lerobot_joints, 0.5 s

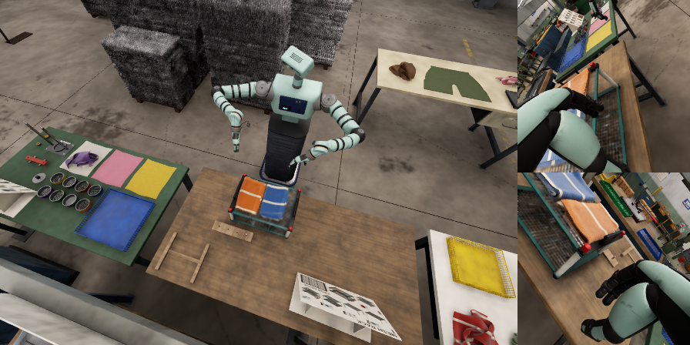R joints 59 82 -44 120 90 -78 67, 491 -269 1044, 0 0 -100, 98 19 0, 30, tips 13 18 104, 17 61 105, 3 61 105. L joints 75 61 -55 98 120 -75 8, 514 132 1051, -4 -1 -100, -43 90 1, 81, tips 13 10 103, 17 -89 104, 4 -90 105. Torso joints 266. Base. Camera 1289 79 2125, -52 -13 -85, -28 96 2
{"right_j1.pos": 58.8, "right_j2.pos": 81.9, "right_j3.pos": -44.1, "right_j4.pos": 119.7, "right_j5.pos": 90.4, "right_j6.pos": -78.5, "right_j7.pos": 67.2, "right_grip.pos": 37, "right_thumb_x.pos": 12.8, "right_thumb_y.pos": 17.9, "right_thumb_z.pos": 104.3, "right_index_x.pos": 17.5, "right_index_y.pos": 60.6, "right_index_z.pos": 105.0, "right_middle_x.pos": 3.3, "right_middle_y.pos": 60.6, "right_middle_z.pos": 105.3, "left_j1.pos": 75.1, "left_j2.pos": 60.7, "left_j3.pos": -54.7, "left_j4.pos": 98.0, "left_j5.pos": 119.7, "left_j6.pos": -74.8, "left_j7.pos": 7.5, "left_grip.pos": 100, "left_thumb_x.pos": 13.0, "left_thumb_y.pos": 10.4, "left_thumb_z.pos": 103.1, "left_index_x.pos": 17.5, "left_index_y.pos": -89.1, "left_index_z.pos": 104.2, "left_middle_x.pos": 3.5, "left_middle_y.pos": -89.7, "left_middle_z.pos": 105.4, "t1.pos": 266.1, "forward.pos": 0.0, "left.pos": 0.0, "turn_left.pos": 0.0}

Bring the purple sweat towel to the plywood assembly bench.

{"right_j1.pos": 58.8, "right_j2.pos": 81.9, "right_j3.pos": -44.1, "right_j4.pos": 119.7, "right_j5.pos": 90.4, "right_j6.pos": -78.5, "right_j7.pos": 67.2, "right_grip.pos": 38, "right_thumb_x.pos": 12.8, "right_thumb_y.pos": 18.0, "right_thumb_z.pos": 104.4, "right_index_x.pos": 17.5, "right_index_y.pos": 61.1, "right_index_z.pos": 105.0, "right_middle_x.pos": 3.4, "right_middle_y.pos": 60.8, "right_middle_z.pos": 105.4, "left_j1.pos": 75.1, "left_j2.pos": 60.8, "left_j3.pos": -54.7, "left_j4.pos": 98.0, "left_j5.pos": 119.7, "left_j6.pos": -74.8, "left_j7.pos": 7.5, "left_grip.pos": 100, "left_thumb_x.pos": 13.3, "left_thumb_y.pos": 10.4, "left_thumb_z.pos": 103.2, "left_index_x.pos": 17.4, "left_index_y.pos": -89.3, "left_index_z.pos": 104.1, "left_middle_x.pos": 3.6, "left_middle_y.pos": -89.6, "left_middle_z.pos": 105.4, "t1.pos": 266.1, "forward.pos": 7.5, "left.pos": -35.3, "turn_left.pos": 0.0}
